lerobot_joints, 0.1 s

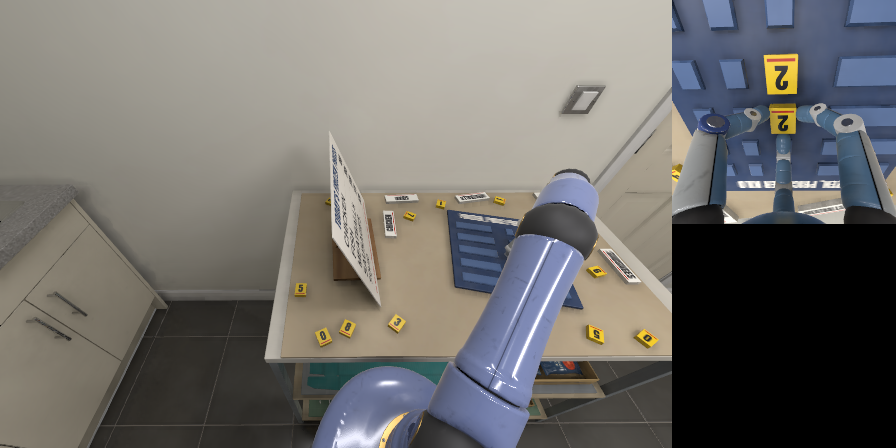R joints 34 56 -9 56 8 69 -89, 539 -382 38, -1 -1 -100, 68 73 -1, 34, tips 0 -27 146, 22 11 146, -20 11 145. Torso joints 504. Base. Camera 22 151 680, 70 1 -71, 1 -100 0
{"j1.pos": 34.1, "j2.pos": 55.9, "j3.pos": -9.4, "j4.pos": 55.9, "j5.pos": 7.7, "j6.pos": 68.9, "j7.pos": -89.4, "grip.pos": 24, "thumb_x.pos": 0.0, "thumb_y.pos": -27.0, "thumb_z.pos": 146.0, "index_x.pos": 22.0, "index_y.pos": 11.5, "index_z.pos": 145.5, "middle_x.pos": -20.0, "middle_y.pos": 10.8, "middle_z.pos": 145.2, "t1.pos": 503.8, "forward.pos": 0.0, "left.pos": 0.0, "turn_left.pos": 0.0}

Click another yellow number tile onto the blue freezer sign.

{"j1.pos": 33.3, "j2.pos": 54.5, "j3.pos": -9.2, "j4.pos": 54.7, "j5.pos": 7.6, "j6.pos": 71.1, "j7.pos": -88.4, "grip.pos": 20, "thumb_x.pos": 0.0, "thumb_y.pos": -23.0, "thumb_z.pos": 145.0, "index_x.pos": 17.0, "index_y.pos": 9.5, "index_z.pos": 144.5, "middle_x.pos": -16.0, "middle_y.pos": 9.8, "middle_z.pos": 144.2, "t1.pos": 504.0, "forward.pos": 0.0, "left.pos": 0.0, "turn_left.pos": 0.0}
